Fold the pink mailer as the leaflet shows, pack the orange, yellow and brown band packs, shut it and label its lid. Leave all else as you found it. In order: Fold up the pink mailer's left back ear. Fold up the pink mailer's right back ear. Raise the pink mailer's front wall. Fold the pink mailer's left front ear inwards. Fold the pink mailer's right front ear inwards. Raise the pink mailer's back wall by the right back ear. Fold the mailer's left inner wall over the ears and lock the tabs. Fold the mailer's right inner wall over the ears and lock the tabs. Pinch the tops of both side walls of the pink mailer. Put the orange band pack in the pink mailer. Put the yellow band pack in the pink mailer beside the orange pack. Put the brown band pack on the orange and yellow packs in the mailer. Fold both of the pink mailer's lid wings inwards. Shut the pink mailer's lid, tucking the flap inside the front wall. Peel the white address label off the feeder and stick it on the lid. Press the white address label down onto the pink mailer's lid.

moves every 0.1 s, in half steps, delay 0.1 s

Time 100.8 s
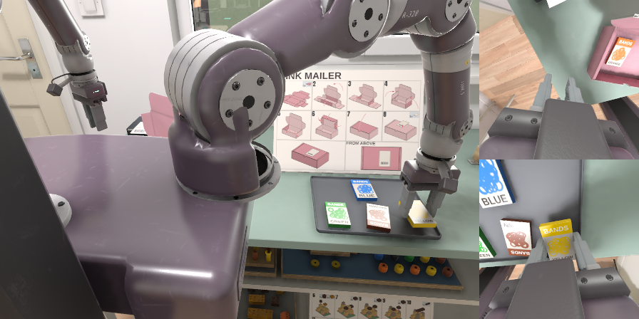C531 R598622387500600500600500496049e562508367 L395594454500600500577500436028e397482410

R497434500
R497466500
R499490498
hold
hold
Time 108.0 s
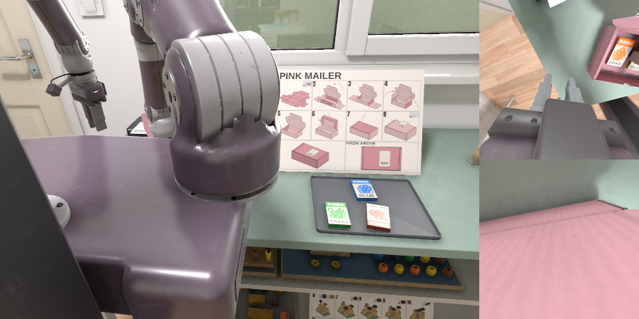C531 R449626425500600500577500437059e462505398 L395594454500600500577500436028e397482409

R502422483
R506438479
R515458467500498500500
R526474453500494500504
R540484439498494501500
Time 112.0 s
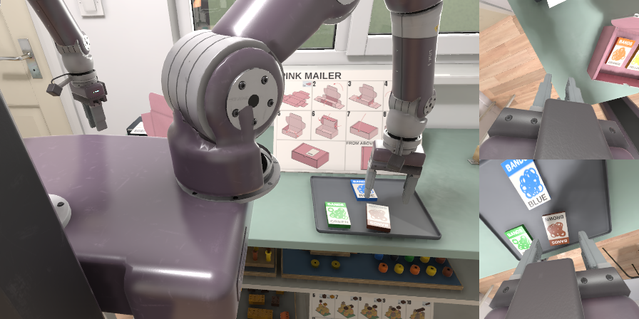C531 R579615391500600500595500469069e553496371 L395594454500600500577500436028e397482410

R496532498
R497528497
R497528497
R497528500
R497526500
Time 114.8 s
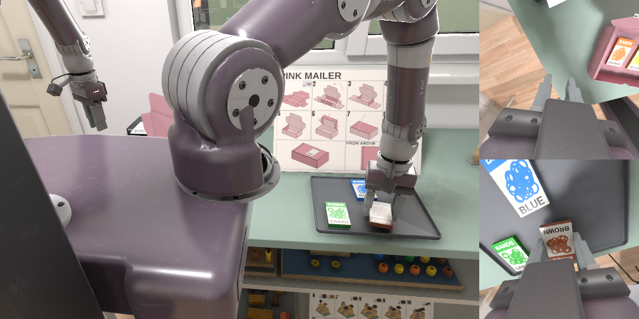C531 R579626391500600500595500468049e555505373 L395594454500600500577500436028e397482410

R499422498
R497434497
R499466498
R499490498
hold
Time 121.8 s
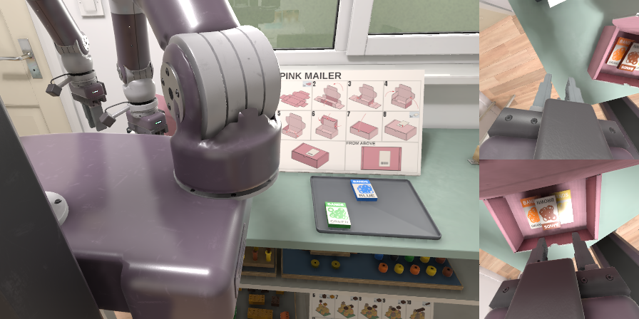C531 R440602421500600500577500437047e460486389 L395594454500600500577500436028e397482410

hold
hold
hold
B499503499
B497514496
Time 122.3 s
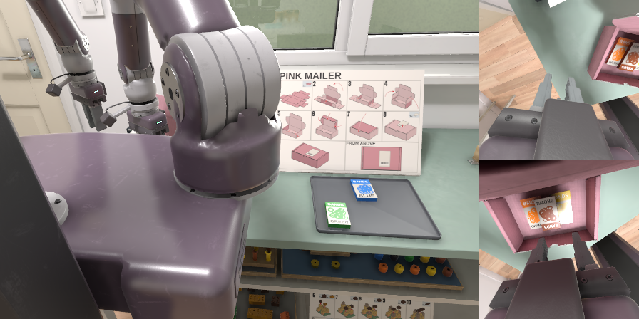C531 R441602421500600500577500436047e460486389 L395594454500600500577500436028e397482410

B494528491
B490542487
B488551485
B487557483
B487558483
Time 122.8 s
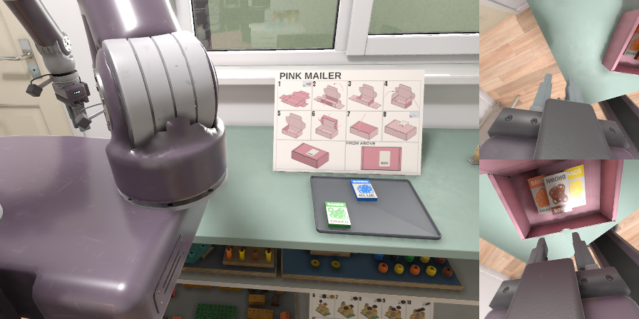C531 R425602419500600500575500433047e446486387 L380594454500600500574500433028e383481410

B488554484
B490546486
B492535489
B495521493
B498508495
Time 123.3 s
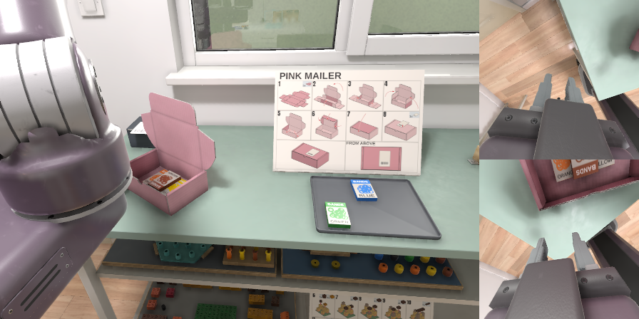C531 R404602419500600500571500430047e423486385 L362595456501600500571500429028e361482412

B499503486
B498507469
B497512452
B496516441
B496517437
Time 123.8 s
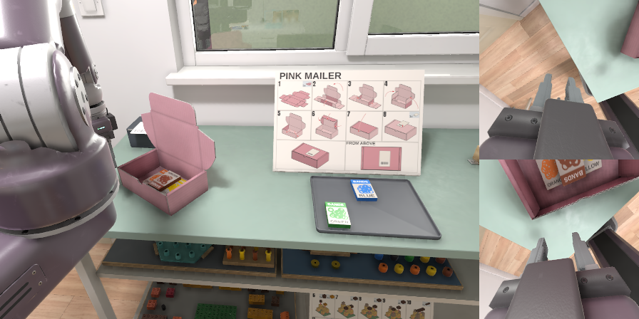C531 R411602418500600500563500422047e423486383 L373594459500600500563500422028e364482415

B497516441
B497513451
B498509465
B499504484
hold
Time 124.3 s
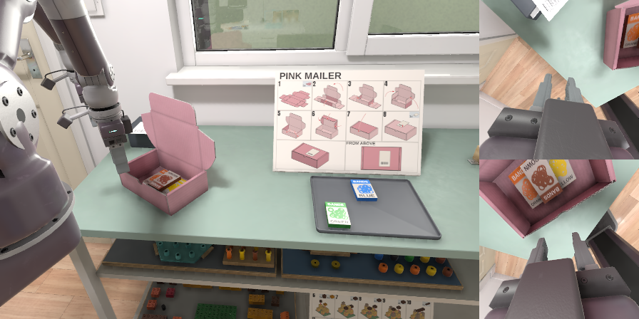C531 R421602415500600500548500412047e427486378 L391594462500600500548500412028e376482420

hold
hold
hold
R534482485500486500497 L512484490501516502500
R567468471500470500500 L525472480501530502500
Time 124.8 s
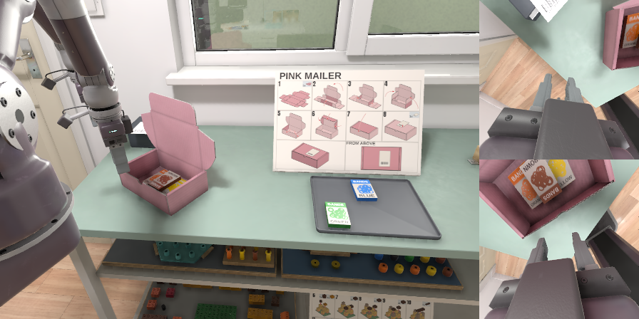C531 R421602414500600500549500413047e427486378 L391594462500600500547500412028e376482420

R580462465497464500500 L532466476503536503500
R579462467497462500495 L531468477503538503500
R574464470497462500500 L530470483501538502500
R571466473496462498500 L530474483500538503500
R569468477497462497500 L532478482500536503500
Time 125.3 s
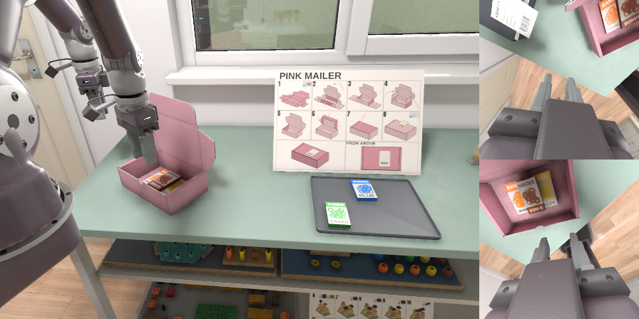C531 R442592407500600499575500434039e439476371 L399586457498600502515502401028e380476414

R566470480499462498495 L534480485501536502500
R562472481497462500500 L535484486501536502500
R557474487496462498497 L536486491503536503500
R549478494497462497500 L540488495503536503500
R543480499499462498497 L544488503501538502500
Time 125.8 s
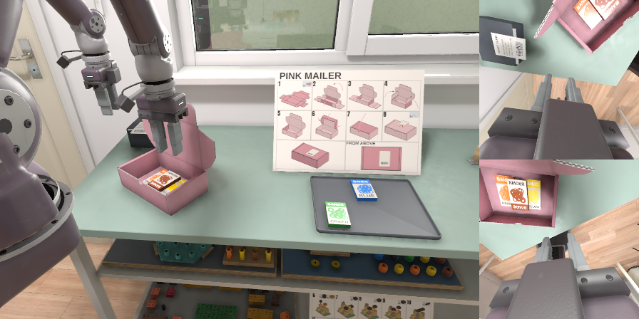C531 R458585403501600498593498464031e449471366 L408582454497600504480504402028e385473410

R535484505499462498500 L549490509501538502500
R527486511499464498500 L554490513501536502500
R523490515499464498500 L555492517501536502500
R520490518497464500500 L556494521501536502500
R516492520497464500500 L549496519501530502500
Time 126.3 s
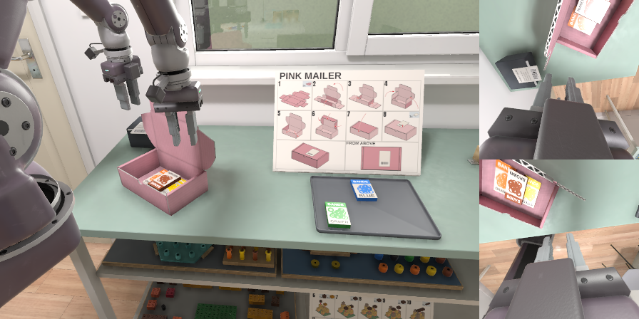C531 R466582406503600497600497498028e453470365 L422580457497600506448503415028e391477410

R516492520499464498500 L538496515501522502500
R515492519499464498500 L522498508502514499500
R515492519499462498500
R515494521499462498500
R515496521500464500500
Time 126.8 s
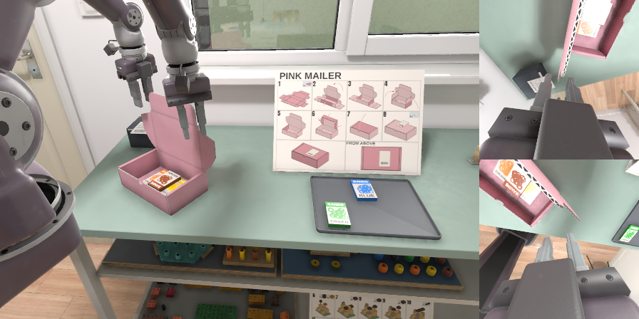C531 R471580412505600497594496533028e454472367 L429580460497600507436504423028e396482411

R513494523500464500500 L499498498
R513494523499462498500
R513496523499462498500
R511496522499464498500
R509496524500464500500
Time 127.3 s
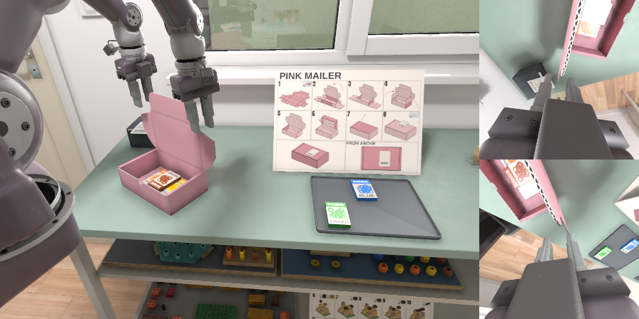C531 R475579418507600497578496563028e456475369 L429580460497600507436504423028e396482411

R509496524500466500500
R507498515500480500500
hold
hold
hold
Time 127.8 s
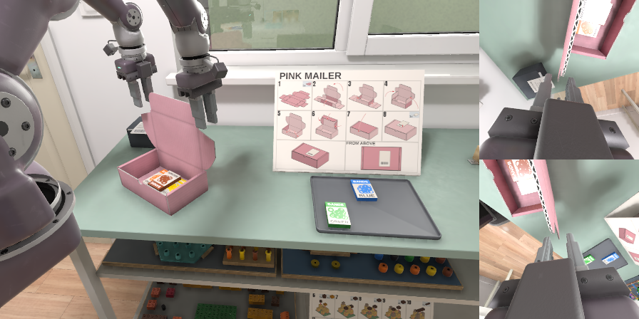C531 R477579423507600498564497577028e457478371 L429580460497600507436504423028e396482411

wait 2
R497498497
hold
R499498498500498500500
R499500498
hold
